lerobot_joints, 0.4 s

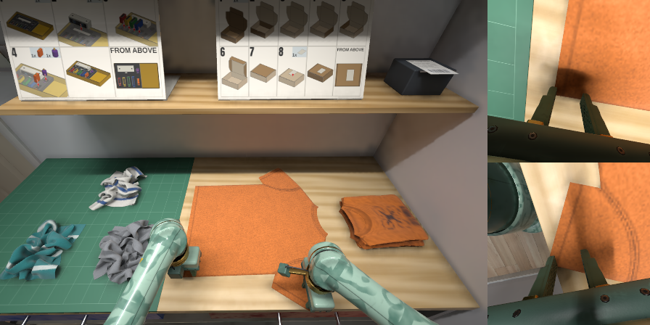R joints 9 31 -44 110 62 -112 -7, 292 -180 802, -1 0 -100, 100 1 -1, 38. L joints 4 4 -16 99 48 -123 59, 352 174 803, 0 -1 -100, 0 -100 1, 38. Torso joints 425. Base. Head 0 43. Camera 122 0 1468, 73 0 -68, 0 -100 0
{"right_j1.pos": 8.7, "right_j2.pos": 30.6, "right_j3.pos": -43.8, "right_j4.pos": 109.9, "right_j5.pos": 62.2, "right_j6.pos": -111.9, "right_j7.pos": -6.7, "right_grip.pos": 35, "left_j1.pos": 4.5, "left_j2.pos": 4.2, "left_j3.pos": -15.9, "left_j4.pos": 99.3, "left_j5.pos": 47.6, "left_j6.pos": -123.0, "left_j7.pos": 59.4, "left_grip.pos": 35, "t1.pos": 425.4, "forward.pos": 0.0, "left.pos": 0.0, "turn_left.pos": 0.0, "pan.pos": 0.1, "tilt.pos": 43.0}

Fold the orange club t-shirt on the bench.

{"right_j1.pos": 8.8, "right_j2.pos": 30.4, "right_j3.pos": -44.0, "right_j4.pos": 108.7, "right_j5.pos": 61.2, "right_j6.pos": -110.3, "right_j7.pos": -7.9, "right_grip.pos": 35, "left_j1.pos": 4.3, "left_j2.pos": 4.7, "left_j3.pos": -17.0, "left_j4.pos": 98.6, "left_j5.pos": 46.0, "left_j6.pos": -120.7, "left_j7.pos": 59.0, "left_grip.pos": 35, "t1.pos": 425.4, "forward.pos": 0.0, "left.pos": 0.1, "turn_left.pos": 0.0, "pan.pos": 0.1, "tilt.pos": 43.0}
